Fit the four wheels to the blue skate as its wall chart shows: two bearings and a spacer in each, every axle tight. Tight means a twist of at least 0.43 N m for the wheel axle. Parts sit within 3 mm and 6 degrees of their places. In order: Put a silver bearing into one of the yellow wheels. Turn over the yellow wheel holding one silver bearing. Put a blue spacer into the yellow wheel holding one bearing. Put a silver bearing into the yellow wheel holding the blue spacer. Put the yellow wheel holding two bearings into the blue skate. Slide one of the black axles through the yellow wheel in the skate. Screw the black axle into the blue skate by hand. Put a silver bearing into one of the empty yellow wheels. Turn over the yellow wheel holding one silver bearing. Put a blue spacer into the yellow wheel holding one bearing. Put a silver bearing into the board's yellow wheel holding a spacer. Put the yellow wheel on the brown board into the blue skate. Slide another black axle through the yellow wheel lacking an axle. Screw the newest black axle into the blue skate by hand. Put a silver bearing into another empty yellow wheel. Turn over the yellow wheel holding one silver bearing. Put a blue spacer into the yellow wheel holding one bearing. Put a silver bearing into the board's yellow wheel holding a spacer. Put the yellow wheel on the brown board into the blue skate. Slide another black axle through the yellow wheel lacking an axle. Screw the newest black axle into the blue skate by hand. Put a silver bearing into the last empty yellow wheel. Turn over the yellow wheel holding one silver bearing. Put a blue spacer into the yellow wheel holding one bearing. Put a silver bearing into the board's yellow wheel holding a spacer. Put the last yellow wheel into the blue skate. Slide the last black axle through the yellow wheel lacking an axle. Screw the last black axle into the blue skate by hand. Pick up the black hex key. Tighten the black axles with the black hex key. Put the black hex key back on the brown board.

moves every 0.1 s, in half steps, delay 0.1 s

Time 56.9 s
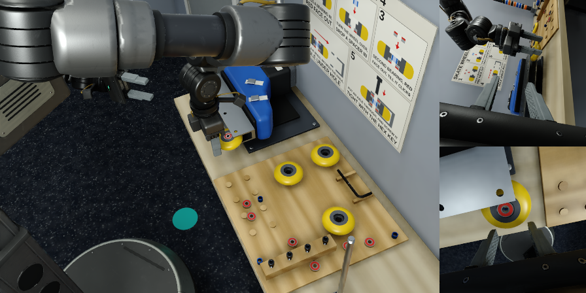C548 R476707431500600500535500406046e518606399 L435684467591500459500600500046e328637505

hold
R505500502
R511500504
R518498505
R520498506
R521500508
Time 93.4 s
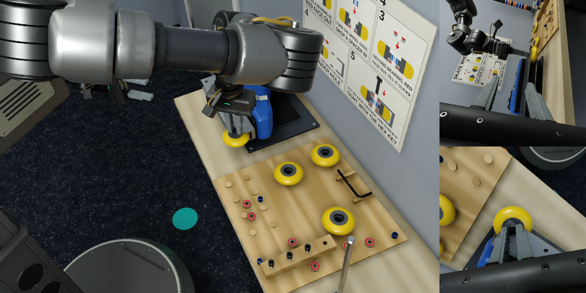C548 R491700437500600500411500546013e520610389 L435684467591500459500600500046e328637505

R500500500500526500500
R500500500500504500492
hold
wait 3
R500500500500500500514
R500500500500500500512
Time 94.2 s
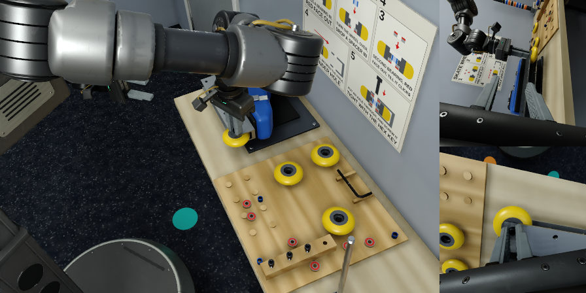C548 R491700437500600500430500571012e519611388 L435684467591500459500600500046e328637505

hold
hold
R500490496e505488498
R501476487502502499500e514472492
R503470463503506501512e520466467
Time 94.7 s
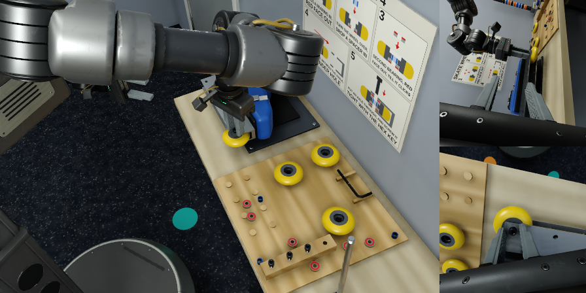C548 R491700436500600500430500571024e520610388 L435684467591500459500600500046e328637505

R508474431504510505500e525470423
R511484403507512506500e522474387
R513492382509514505500
R514502375509514505500
R513514378509514505500
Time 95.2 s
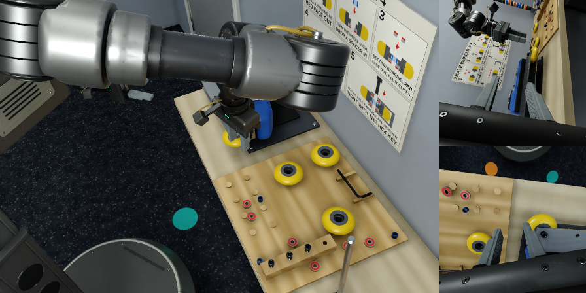C548 R494694416497600505437494577036e525601365 L435684467591500459500600500046e328637505

R511534383509516505500
R511556392509516505500
R513560411508512503500
R511546440507508501500
R505528467
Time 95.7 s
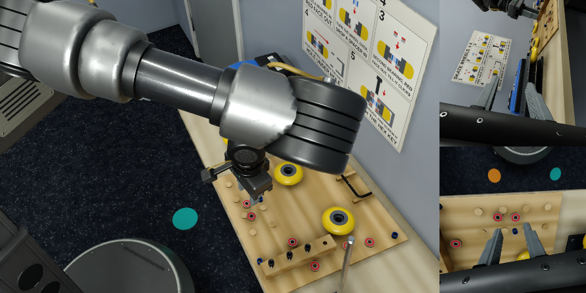C548 R497704386495599513448486584036e521594334 L435684467591500459500600500046e328637505

hold
R499502498
hold
hold
R500510500501510497500
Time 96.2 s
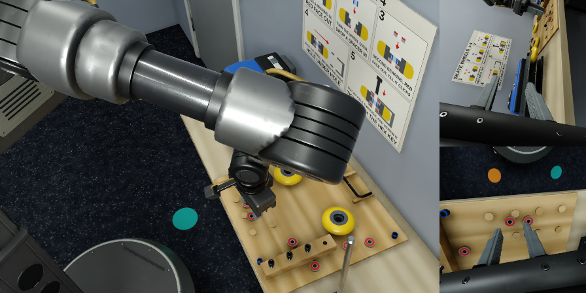C548 R498708382495599515450484585036e520594331 L435684467591500459500600500046e328637505

R500522500502518495500
R498528501501514497500
R498530501
R501524502
R500514500
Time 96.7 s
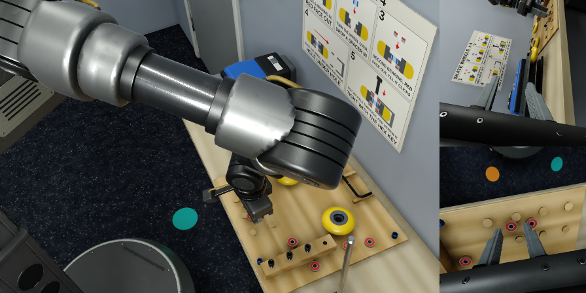C548 R498714382498599516458485589036e520598333 L435684467591500459500600500046e328637505

hold
R500502500
R500500500502500499464
hold
hold
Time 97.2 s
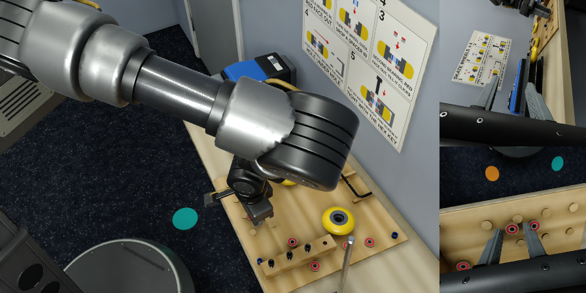C548 R498716382498599517457484589036e520599333 L435684467591500459500600500046e328637505

hold
hold
hold
R505484506499500498500
R511468515497500497500
R530462533495500494500
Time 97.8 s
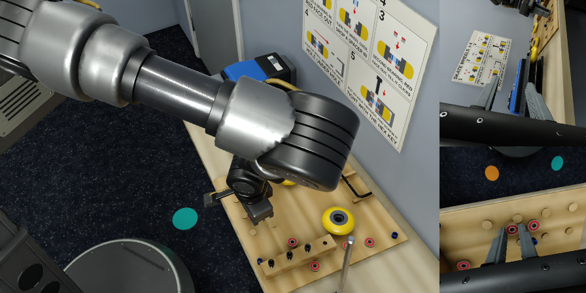C548 R499714383499599517457484589021e520598333 L435684467591500459500600500046e328637505

R549466557494500492500e515494535
R565480576492502488500e518510555
R573494586492502486500e515526572
R571500580492502486500e512526576
R562500571492502486500
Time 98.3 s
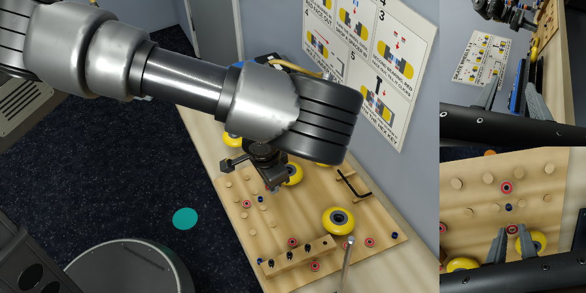C548 R512708398508599512457493590021e523599344 L435684467591500459500600500046e328637505

R544498550495502489500
R526498530497500493500
R513500514
hold
hold
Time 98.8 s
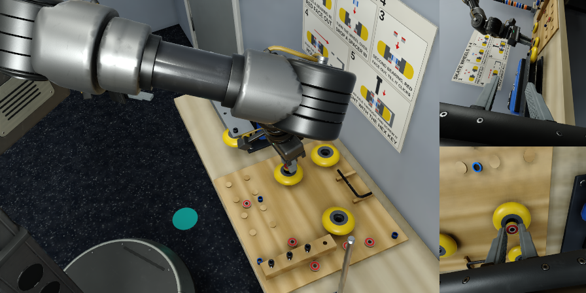C548 R523708410515599507457500590021e524603356 L435684467591500459500600500046e328637505

hold
R499504498
R499508498
R500512500
R500514500
R498510501
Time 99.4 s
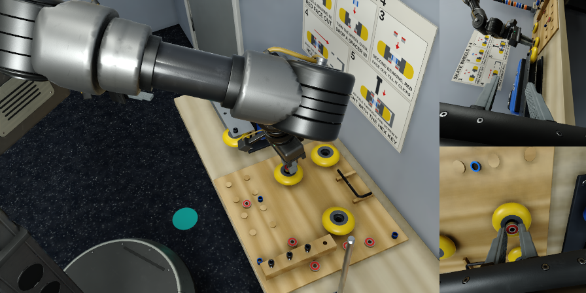C548 R523709411516599507457500590021e524604356 L435684467591500459500600500046e328637505

R498506501
R500502500
R500500500500500500515
R500500500500500500507
hold
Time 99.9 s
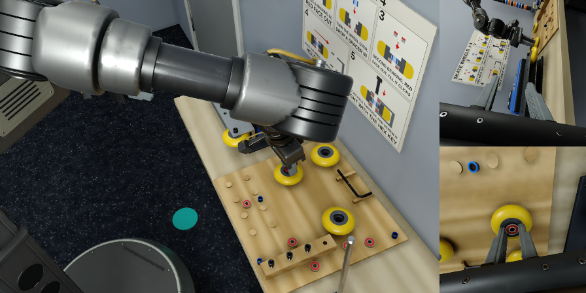C548 R523711411516599507457500590024e524605357 L435684467591500459500600500046e328637505

hold
R500498500
R505494502
R511490504
hold
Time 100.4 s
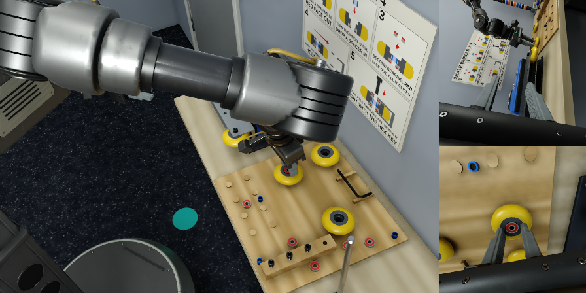C548 R523710411515599507457500590028e524605357 L435684467591500459500600500046e328637505

hold
hold
R500500500500500500485
hold
hold
hold
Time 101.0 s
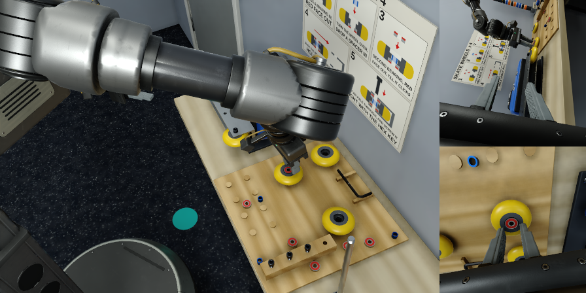C548 R524710411516599507457500590018e524604357 L435684467591500459500600500046e328637505

hold
R498502501
R498506501
R500510500
R500510500
R500508500
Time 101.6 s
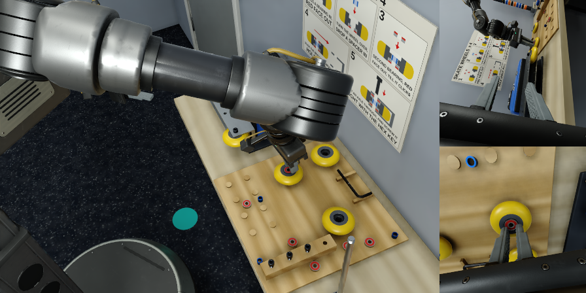C548 R524711411516599507457500590013e524605357 L435684467591500459500600500046e328637505

hold
R500508500500500500500
hold
hold
R497496497496500506500
R491486495493500514540
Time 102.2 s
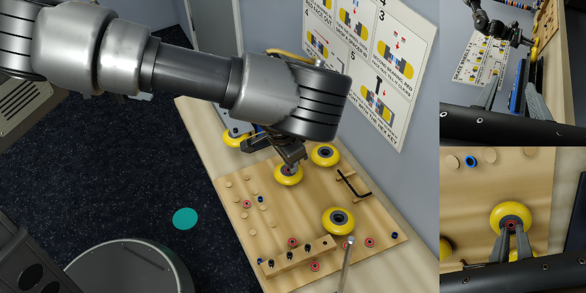C548 R524711411515599507457500590013e524605357 L435684467591500459500600500046e328637505

R492484497492500521540
R489490496490500522540
R492494497493500514540
R497498499498500505540
R500500500498502501537
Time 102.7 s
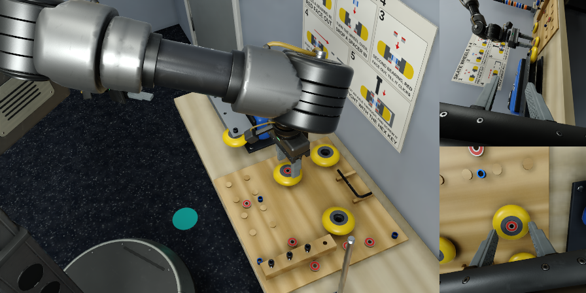C548 R522708410500600500457500590060e524604360 L435684467591500459500600500046e328637505

hold
R500498500500500500500
hold
hold
hold
R499510498
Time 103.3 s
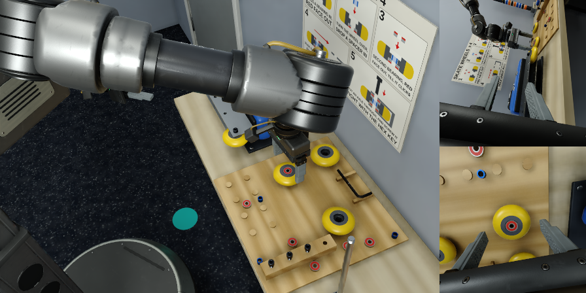C548 R522708410500600500458500591090e524604360 L435684467591500459500600500046e328637505

R497520497
R497528497
R497532499
R498524501
R500514500
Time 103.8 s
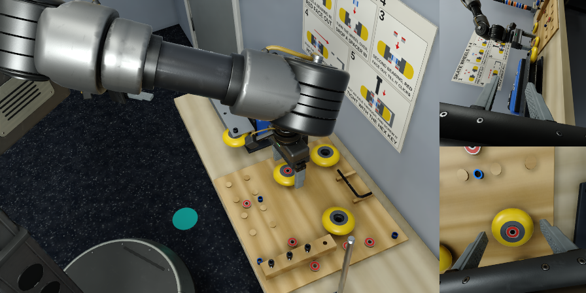C548 R522714410500600500458500591090e523607361 L435684467591500459500600500046e328637505

hold
hold
R500500500500500500460
R500500500500500500460
R500500500500500500460
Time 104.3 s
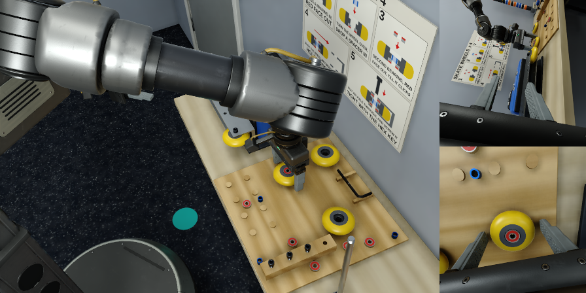C548 R522716410500600500458500591090e523608362 L435684467591500459500600500046e328637505

R500500500500500500460
R500500500500500500490
R500500500500500500490
R500500500500500500490
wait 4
R498482501502498499500e507482497
R496460502502494499500e510472493
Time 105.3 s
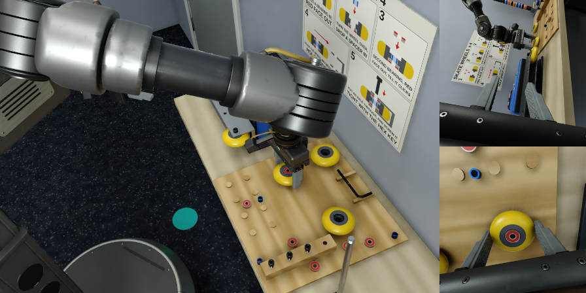C548 R521716410500600500458500591070e523608362 L435684467591500459500600500046e328637505

R486434508500478500500
R475414518498460501500
R464408527498438501500
R452410535498420501500 L504500498
R447422539500412500500 L520500487
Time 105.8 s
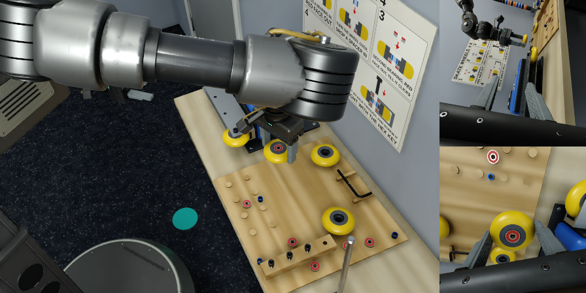C548 R515695414500600500427500569070e526599361 L435684467591500459500600500046e328637505

R448442541500410500500e509470549 L539498474
R447466539498410501500e505476561 L562498457
R447486539498410501500e501486565 L579498447
R447498539500410500500e497490567 L588498441
R449498538500412500500e494492566 L587498439
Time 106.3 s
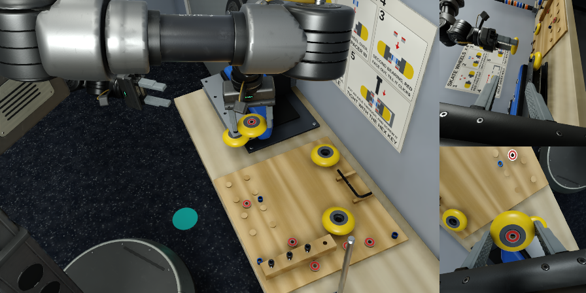C548 R501684425500600500400500491070e527592374 L450683457591500459500600500046e339640500

R447498539500412500500e490498566 L581496442
R446500537500412500500e487500565 L574496450
R452498535500416500500e487488565 L554498463
R458498529500422500500e487486558 L533500476
R470498522500442500500 L516500491
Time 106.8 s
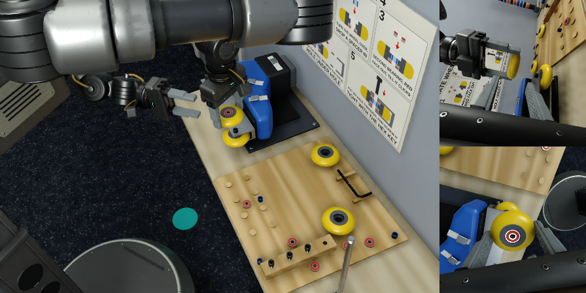C548 R487684435500600500439500421070e524591392 L470683444591500459500600500046e357644489

R481500515500466500500
R492500506500484500500
hold
hold
hold
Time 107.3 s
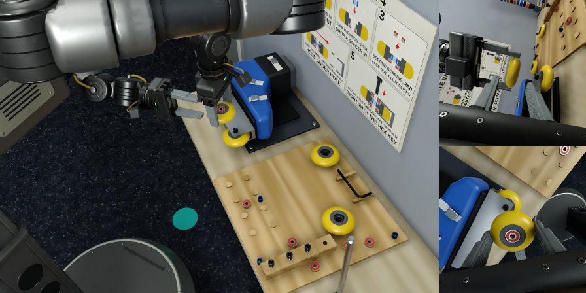C548 R484684437500600500460500409070e523590399 L471683443591500459500600500046e359644487

L511500495
L523500488
L539500480
L551500477
L546498480
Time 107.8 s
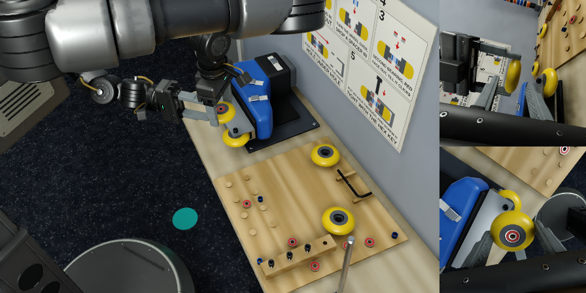C548 R484684437500600500459500409070e523590398 L477683440591500459500600500046e363645484

L529498487
R498498501 L511500495
hold
hold
L499500498500500500460
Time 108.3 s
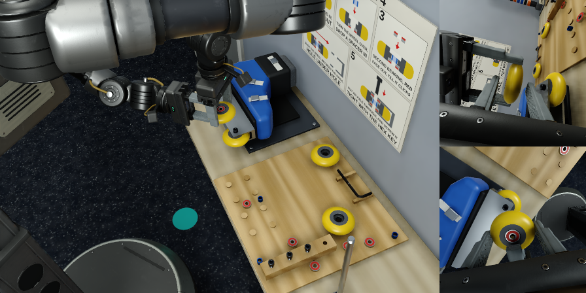C548 R484684437500600500459500409070e523590398 L483683438591500459500600500046e369645478

L499500498500500500460
L499500498500500500460
L500500500500500500460
L500500500500500500471
hold
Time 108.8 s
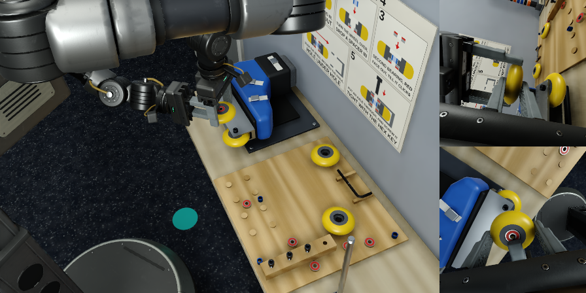C548 R484684437500600500459500409070e523590398 L483683438591500459500600500024e369645478

hold
hold
R498500501500500500524
hold
hold
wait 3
